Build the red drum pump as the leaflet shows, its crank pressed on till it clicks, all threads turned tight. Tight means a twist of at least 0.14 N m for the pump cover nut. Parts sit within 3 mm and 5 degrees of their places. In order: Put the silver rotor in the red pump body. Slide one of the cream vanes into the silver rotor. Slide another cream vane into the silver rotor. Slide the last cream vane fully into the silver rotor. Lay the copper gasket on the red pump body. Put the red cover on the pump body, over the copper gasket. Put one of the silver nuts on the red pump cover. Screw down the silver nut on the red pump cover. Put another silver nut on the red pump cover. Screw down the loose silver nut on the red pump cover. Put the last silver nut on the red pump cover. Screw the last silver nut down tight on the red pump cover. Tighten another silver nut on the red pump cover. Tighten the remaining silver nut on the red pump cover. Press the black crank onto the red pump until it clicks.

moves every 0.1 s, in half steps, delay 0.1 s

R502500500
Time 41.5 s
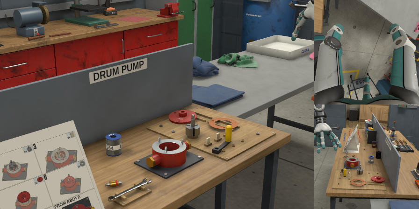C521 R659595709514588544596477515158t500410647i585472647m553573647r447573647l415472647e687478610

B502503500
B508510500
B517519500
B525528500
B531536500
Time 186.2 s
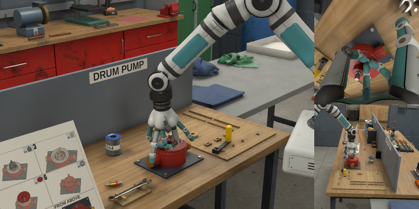C521 R507674607508600504430503572009t500488633i596469641m508510633r493510633l403469642e577545585

R502498500500498500500t500502499i502500499m499499499r501498499l498499499
R502498500500490500500t500499500i505499498m501500500r500501500
R502500500500458500500m501501500
R502500500500424500500t500498500r500501500
R504498500500408500500t500498500m501502500r499502500
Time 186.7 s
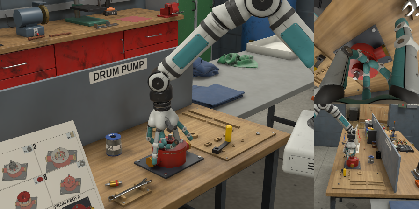C521 R507674607507600505420503560009t500488633i597469641m508510633r492510633l403468641e577544584

R504498502500406500500m500501500
R504498502500406500500t500499500i505498496l494498496
R504498500500406500500i508497494l490497492
R504498500500406500500i512496491l490497492
R502498502500412500500i510497492l490497492
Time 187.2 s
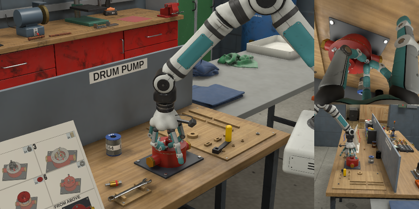C521 R507674607501600509403503476013t500486633i601467639m509512633r492512633l398467638e579542583

R502500502500446500500i507498494l493498494
R502498502500482500500i503499497
Ri504499496
Rl498499498
Rt500502500m499499500r501498500
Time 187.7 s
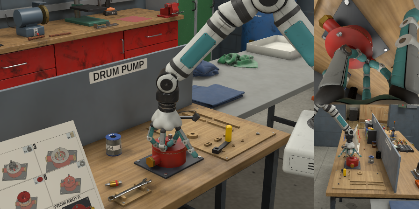C521 R506674607497600509422503438013t500486633i609465633m509512633r492512633l391465633e580541583

R504498500498502500500t500505500m497496500r503495500
R504498500498510500500t500505500
R502500502500544500500t500501500m497496500r503495500l497499497
R502500500500578500500t500502498i503499497m499499498r501498498
R502502500500592500500t500505496i501499499m497497496r502496496l499500499
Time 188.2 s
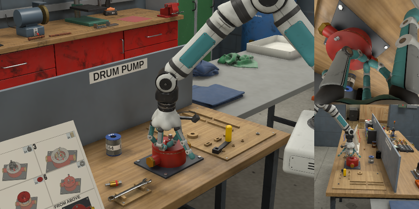C521 R506673607499600509409503458008t500487634i610465632m508509634r493510635l390464632e580541583

R502502502500594500500i499500500l501500501
R502500502500594500500t500506496i498500502l503501502
R502500502500596500500i497501503r503495496l503501503
R502500502500594500500t500506495i497501502m496496496l504501503
R502500502500586500500t500507495i496501503r503494495l506502505
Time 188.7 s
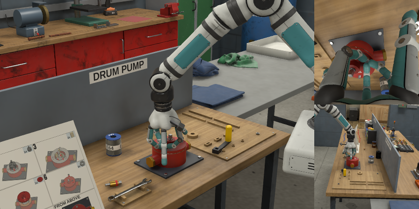C521 R507674607506600506411503545008t500488633i607465635m508509633r493510634l393465634e577544584

R502500502500554500500
Rt500508494i499500501m496495496r504493495l506502504
R502500500500502502500i499500500l503501502
hold
Ri499500500l504501502
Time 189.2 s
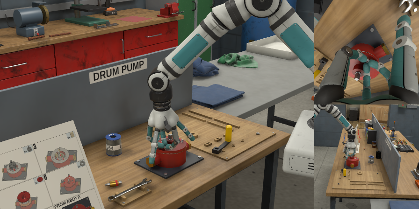C521 R507674607508600504430502572008t500488633i600467640m508510633r493510634l400467640e576545585

Rt500506496i498501501m497496497r503495496l503501502
R502500500500498500500t500502499i500500501m499499499r501498499l501500500
R502500500500490500500t500499500m500501500r500501500l498499499
R502500500500456500500m501501500
R502500500500422500500t500498500r499501500
R504498500500406500500m501501500r499502500
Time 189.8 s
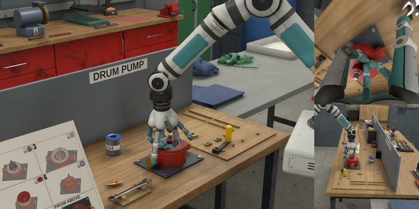C521 R507674607507600505421503561009t500487633i600467640m508510633r493511634l401467640e577544585

R504498502500404500500t500498500m501501500
R504498502500406500500i503499498r499502500l497500498
R504498500500406500500i507498495m500501500r499500500l493498494
R502498500500406500500l492498494
R502498502500412500500t500501499i505499496r500499499l491497493
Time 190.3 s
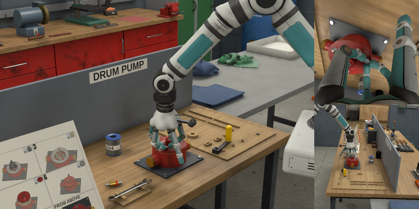C521 R507674607501600509403503476014t500485633i602467638m509511633r492513634l398467639e579542583

R504500502500446500500i504499497l492498494
R504498500500482500500i504499497
R502498500l497499497
Ri504499496
Rt500501500i505498495m498498500r501498500
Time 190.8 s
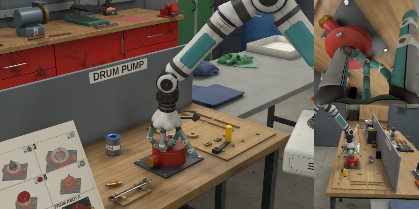C521 R507674607497600509422503438013t500486632i608465634m509512633r491512633l388464630e580541583

R502498502498502500500t500505500m496496500r503496500
R502498502498512500500i503499497r503496500
R502498502500544500500t500501500m499499499r503496499
R502500500500576500500t500502498m498497497r501498498
R502502500500592500500t500504496i497501503m497496495r502497496l503501503
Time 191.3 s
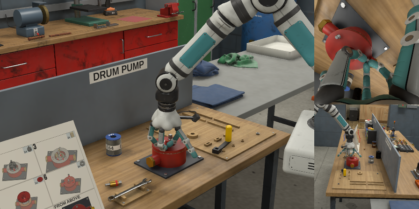C521 R507674607498600508413503451008t500488634i612463629m508510634r493510634l387463629e580542584

R502500500500594500500i496501504m497497497l506502505
R502500500500594500500i494502505m497496497
R502500500500594500500t500505496i494502505l506502505
R502498502500594500500t500506496i494502505r503496497l506502505
R502498502500588500500t500506495i494502505m496495496r503495496l506502505
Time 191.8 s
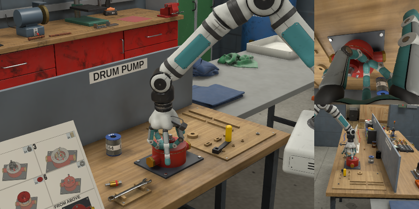C521 R507674607506600506407503536008t500487633i607465634m507510633r493510633l393465634e577544584

R502498502500554500500t500507495i494502504l506502504
R502498500500518500500t500507494i494502504m496494495r504494495l505502503
Ri495502504l504501503
Ri493502504l506502503
Rt500506496i495501503m497496497r503496497l505501503
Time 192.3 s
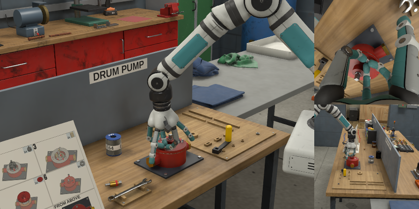C521 R507674607508600504430503571008t500487633i599468640m507510633r493510633l401468640e576545585

Rt500502499i500500499m499498499r501499499l501500500
R502498500500490502500t500499500i505499497m500501500r500501500l496499497
R502500500500458502500i505499497m501501500
R502500500500424500500t500498500r499501500
R504498502500408500500t500498500m501501500r499502500
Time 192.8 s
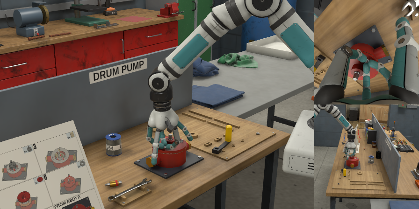C521 R506674607507600505421502561009t500487633i598468641m507510633r493510633l403468641e577544585

R504498502500406500500m501501500
R504498500500406500500i503499498l497499498
R502498500500406500500i505498497l495498497
R504498502500406500500i508497494l491497494
R504498502500412502500i509497493l491497494
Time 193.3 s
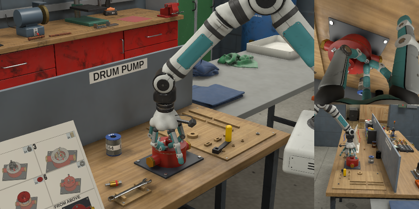C521 R506674607501600509403503476013t500485633i602467639m509511633r492512633l399468639e579542583

R504498500500446502500i505498496l492497493
R502498500500482500500l494498495
Ri504499496
R502498502500500500500
R502498502t500501500i503499497
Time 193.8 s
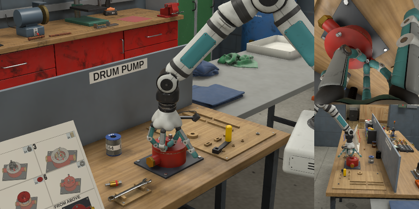C521 R507674607497600508421502438013t500485633i609464632m509511633r492512633l388464630e580541583

Rt500502500i502499498m498498500r501498500
R502498502500502500500t500505500m496495500r503495500
R502498502500510500500t500505500
R502500500500544500500t500505500m499500499r503495500
R502502500500578500500t500502498m497497497r501498498
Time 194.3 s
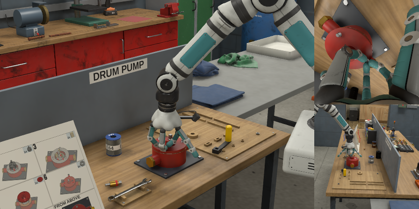C521 R506674607497600508420503441008t500488634i612463630m508510635r493509634l387463630e580541583

R502502500500592500500t500505495i497501503m496495494r503497495l502501502
R502502500500594500500t500507493i494502505m495493494r504495493l505502505
R502502502500596500500t500508493l507502506
R502500502500596500500i494502505r505495495l507502506
R502500502500596500500i494502505l506502505
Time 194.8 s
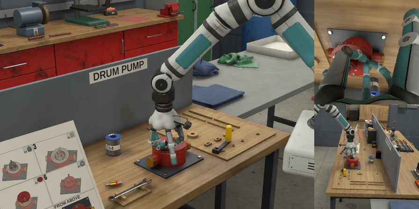C521 R506674607504600508402503519008t500488633i608465634m507510633r493509633l391465633e578543584

R502500502500588500500i494502505l506502505
R502500500500554502500i494502504
Ri494502504
Ri494502504
R502500500500500500500i494502504m496494495l501500501
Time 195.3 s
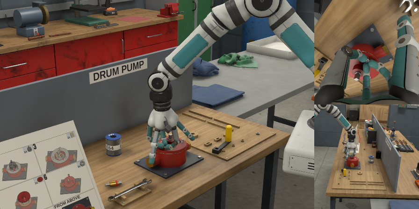C521 R507674607507600504430502571008t500488633i599468640m507510633r493509633l399467639e576545585

hold
Rt500506495i498501501m497495497r503496496
R502500500498498500500t500502499i502500499m499498499r501499499
R502500500498490500500t500499500i503499498m500501500r499500500l498500499
R502500500500458500500r500501500
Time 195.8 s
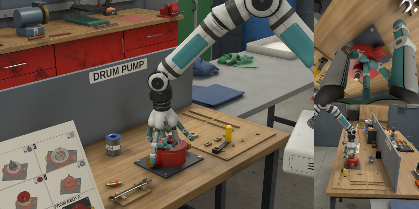C521 R507674607508600504430503571008t500488633i594469643m507510633r493509633l401468641e576545585

R502500500500422500500t500498500m501501500r499501500
R504500500500408500500m501501500r499502500
R504498500500406500500t500498500m502502500r499502500
R504498500500406500500
R504498502500406502500i506498496m501501500l496498497
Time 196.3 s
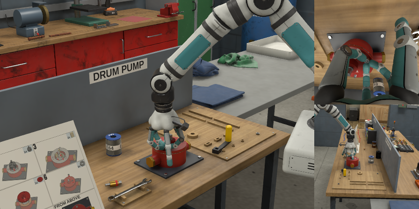C521 R506674607504600508401503512012t500485633i597468642m508511633r491511633l399468639e578543584

R504498502500406500500i511497492l494498495
R502498502500412500500t500501499i511496492
R502498500500446500500i510497492m499500499l496499497
R502498500500482500500i507498494l495498496
R502498500
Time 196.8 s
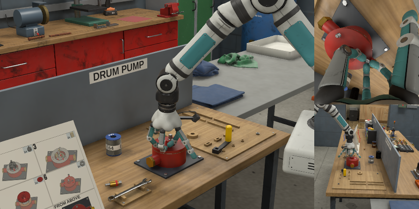C521 R507674607497600508421503439014t500485633i608465633m509512633r491512633l396467637e580541584

Rl496498496
Rt500502500m499498500r502498499l495498495
R502498502500502500500t500505500m498496500r504496499
R502498502500510500500
R502498500500544500500t500503500m497496500r503496500
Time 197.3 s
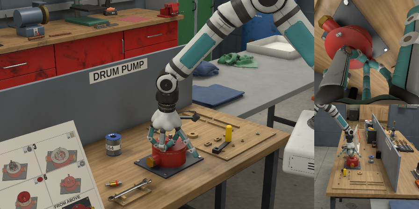C521 R506674607497600508420503439009t500488633i612464630m508510633r493510633l391465633e580541583

R502500500498578500500t500502498m499499498r501498498
R502502500498592500500t500504496i497501503m497497496r502496496l498500498
R502502502500594500500t500507493i494502505m495496494r503495494l502501502
R502500502500594500500t500507494l505502504
R502500500500596500500i494502505r503494495l505502504
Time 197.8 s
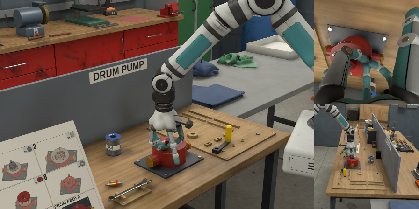C521 R506674607504600508401503510008t500488633i609465633m508509633r493510633l393465635e578543584

R502498500500594500500t500507495i494502505l505502504
R502498502500586500500i494502505l506502504
R502498502500554500500i494502504m495496496
hold
R502498500500502502500i497501502l504501502
